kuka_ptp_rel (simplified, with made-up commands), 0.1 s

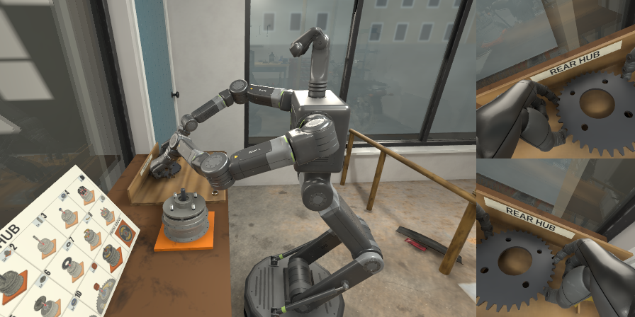R joints 98 27 -127 64 101 -24 42, 665 -166 37, -2 27 -96, 100 5 -1, 23, tips 14 20 124, 19 81 126, 6 35 72, -9 33 68, -20 34 61. L joints 70 8 -74 64 35 -66 79, 644 -16 33, 6 -27 -96, -96 -27 2, 24, tips 13 -19 124, 21 -81 126, 6 -36 72, -9 -33 68, -20 -34 62. Torso joints 314. Base. Camera 185 981 617, 10 -90 -43, -99 -11 0

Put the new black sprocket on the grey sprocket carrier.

R: PTP_REL {A1 -0.04, A2 -0.01, A3 0.05, A4 -0.05, A5 0.02, A6 -0.03, A7 -0.05}
R: GRIP(8.6)
L: PTP_REL {A1 0.00, A2 -0.02, A3 0.01, A4 -0.05, A5 0.01, A6 0.02, A7 -0.03}
L: GRIP(9.2)
